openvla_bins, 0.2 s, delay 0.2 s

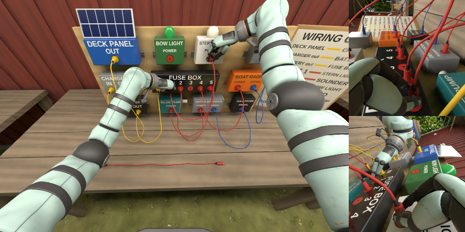R 155 -238 521, -19 35 92, -98 -11 -16, 0, tips 14 32 104, 13 51 106, 5 38 53. L -20 -129 619, 15 4 99, -98 12 14, 1, tips 15 -31 104, 13 -50 105, 6 -38 53. Base. Head 0 36. Camera 561, 0 -72 -69

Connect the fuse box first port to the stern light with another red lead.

128 127 128 130 141 114 0 128 128 128 128 128 128 128 128 128 128 127 128 128 115 143 0 128 128 128 128 128 128 128 128 128 128 128 128 128 128
